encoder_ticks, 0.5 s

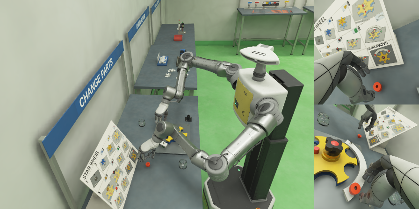R joints 72 67 -92 121 50 -36 44, 603 -161 61, 0 0 -100, 70 71 0, 35, tips 14 25 134, 26 77 135, 7 77 135, -11 44 71. L joints 56 41 -59 100 33 -86 79, 727 169 75, 0 0 -100, -97 -25 0, 46, tips 13 -20 134, 26 -81 135, 7 -82 136, -11 -44 71. Torso joints 733. Base. Camera 697 1083 1070, -4 -83 -56, -100 8 -5
2871,2805,1005,3427,2615,1640,2553,35,14,25,134,26,77,135,7,77,135,-11,44,71,2691,2519,1380,3190,2419,1065,2946,46,13,-20,134,26,-81,135,7,-82,136,-11,-44,71,733,0,0,2048

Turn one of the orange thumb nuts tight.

2854,2825,1006,3475,2594,1640,2548,36,14,24,134,26,75,135,7,74,135,-11,44,71,2691,2518,1380,3189,2419,1065,2945,45,14,-20,134,26,-82,136,7,-82,136,-11,-44,71,733,0,0,2048
